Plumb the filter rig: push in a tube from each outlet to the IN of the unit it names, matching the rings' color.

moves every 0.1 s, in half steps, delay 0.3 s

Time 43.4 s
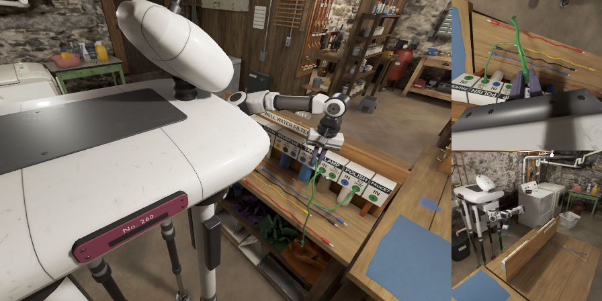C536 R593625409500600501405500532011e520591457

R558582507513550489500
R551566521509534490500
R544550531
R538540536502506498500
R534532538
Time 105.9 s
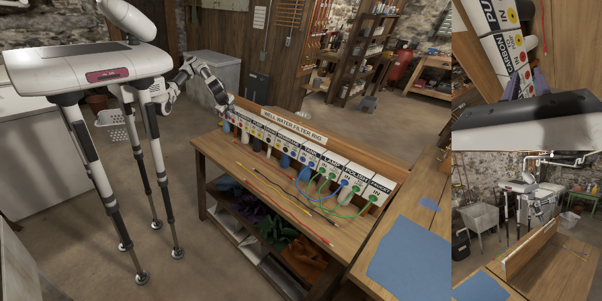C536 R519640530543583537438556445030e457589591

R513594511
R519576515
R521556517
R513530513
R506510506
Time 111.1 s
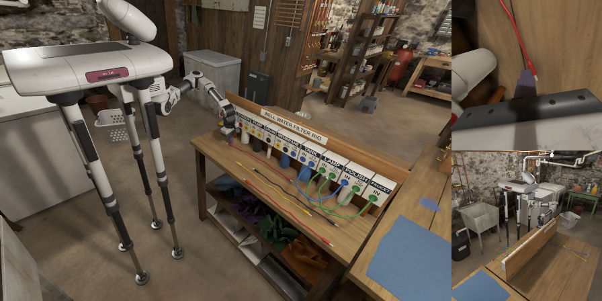C536 R519686532511599512429516432000e459610596

R496486492499498514500
hold
hold
hold
hold
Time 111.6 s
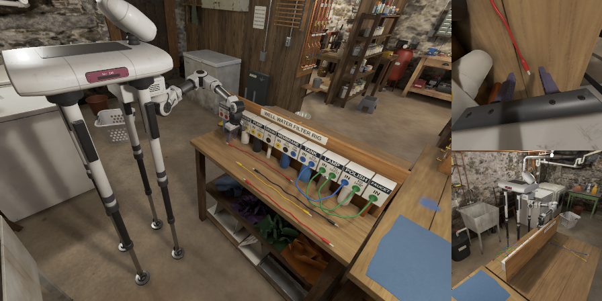C536 R518680529490599511429500429048e467607591

R502516502504488498476
R502530502508478494500
R502542502510476495500
R500544504508480496500
R498542506506488498500
R498534506
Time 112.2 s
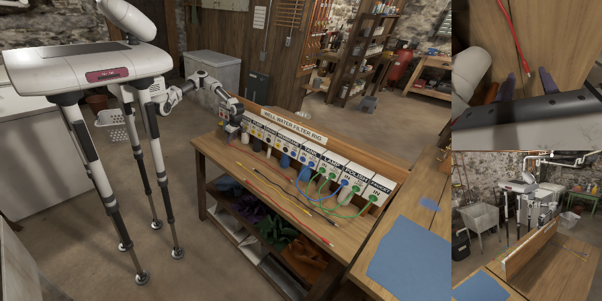C536 R519684529491599513436504423048e468608591

R498520504
hold
hold
R500500500500500500476
hold
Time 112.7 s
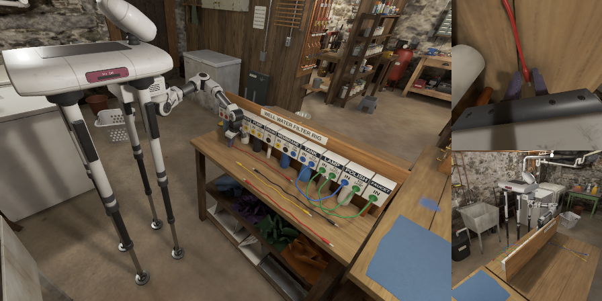C536 R518692530491598516442508419024e470611590

hold
hold
hold
hold
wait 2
R502468496498502500500
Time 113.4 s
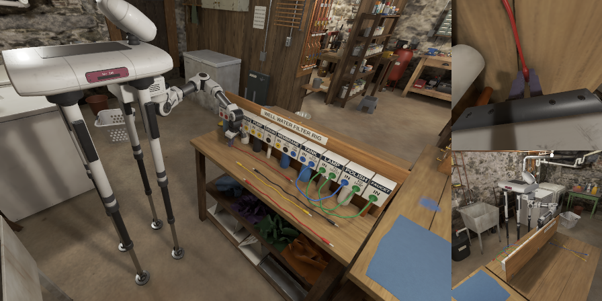C536 R518692530491598516442508419011e470611590

R506434492498506500500
R506402492498514498500
R504390494498522498500
R502384498496532498500e474454505
R500382500494538498500
R500384502494540500500
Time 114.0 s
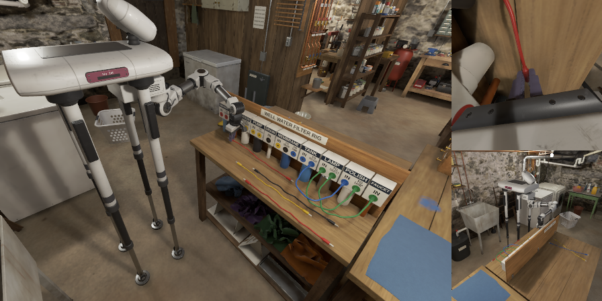C536 R519678529493599515437507423011e469605590

R502382502494540500500
R502384502494540500500
R500382502494540500500
R500384502494540500500
R500384502494540500500
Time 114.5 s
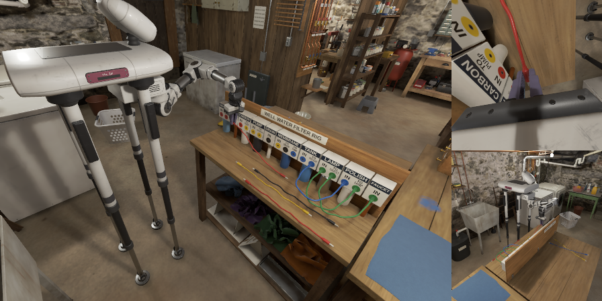C536 R519648529499599512416505447011e462594590

R500384502494540502500
R500382500494540502500
R502384500494540500500
R506384498492538496500
R521390487491538483500
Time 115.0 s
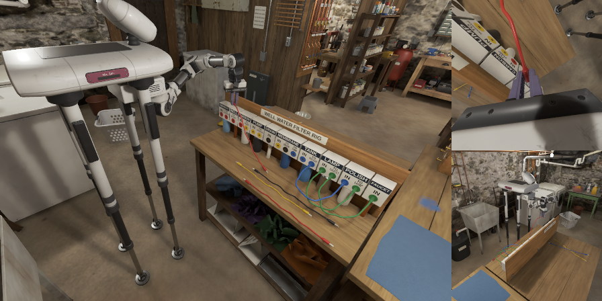C536 R519618529501600506402503479011e458586589

R540400472491536473500
R563432451491526477500
R580464436495516488500
R588502431498506500500
R577524442500502508500
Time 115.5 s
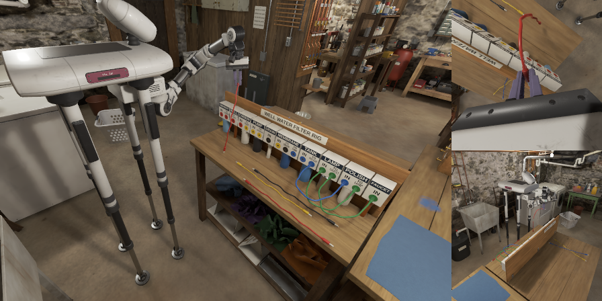C536 R524591525514599497402514512011e461580584

R531546488503500514500
R480558535507500516500
R446560563507500518500
R440558569505502516500
R442558567503504512500e441520559
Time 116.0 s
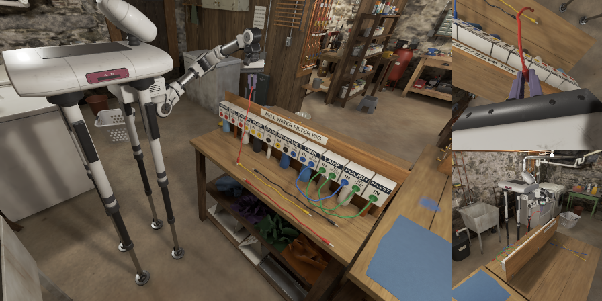C536 R540593514511599496402511516011e476578571

R446562569502508506500e428522562
R446566573502512502500e424530562
R448570573500516500500e415526557
R450574573500520500500e411526551
R448574571502524500500e405518543
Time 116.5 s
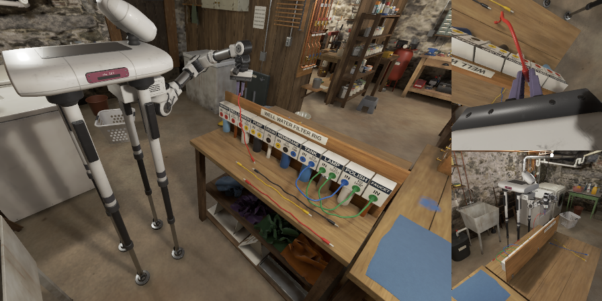C536 R525610532500600500402500521011e463584585

R442576567504530498500e408530541
R436576560504536498500e402526534
R431578552506544496500e398528528
R427576546508548494500
R430576540508548494500
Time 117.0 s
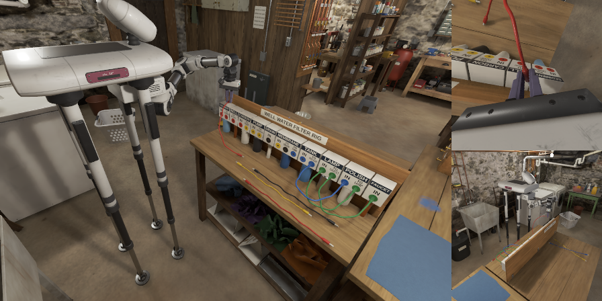C536 R511629550501600502409500541011e441591598

R440576537508542494500
R460572532506530496500
R480564527502518498500
R495558522
R501548518
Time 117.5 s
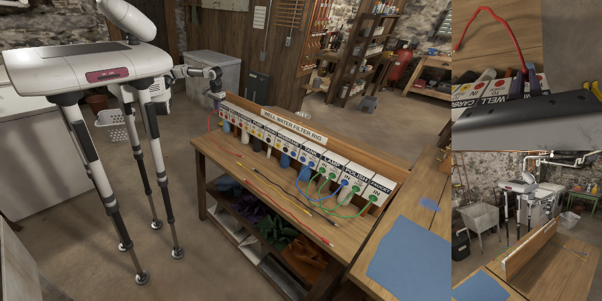C536 R495648561507600507431500572011e417604604

R501528512
hold
R500500500
hold
hold
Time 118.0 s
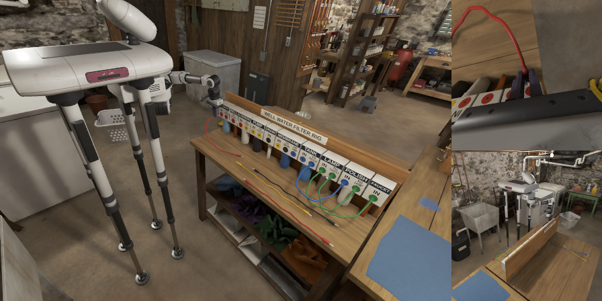C536 R493660566507600507435500576011e410613605

R500500500
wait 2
R510502509500500498500
R517502515
R521502517
R517502515502500500500
R513500513
R511500511
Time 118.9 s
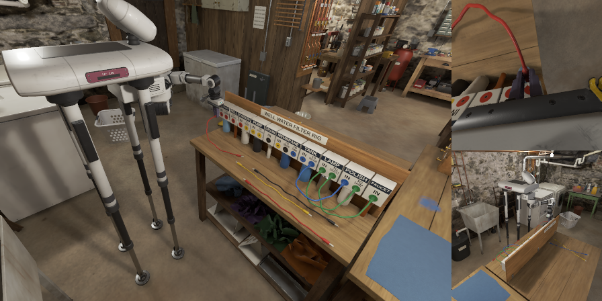C536 R495660567508599507435500576011e410613605

R510500507500500498500
hold
hold
R511500511
R517500515502500496500
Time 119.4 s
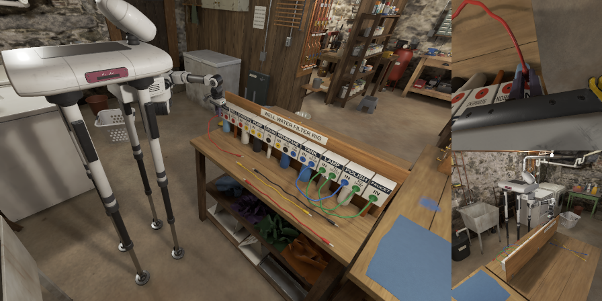C536 R497660569508599507435500576011e413613605

R521502519504500494500
R521502517
R525502521504500494500
R527502524504498492500
R527502524
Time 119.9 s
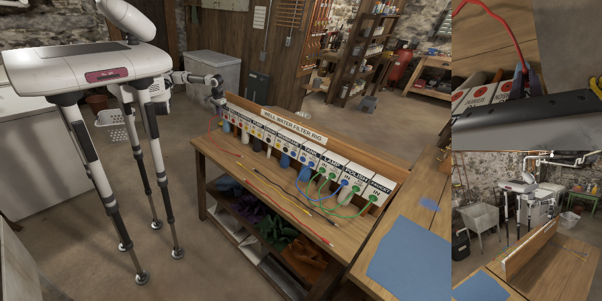C536 R498660570508599507435500576011e413613605

hold
hold
hold
R515500513504500494500
R510500509502500496500
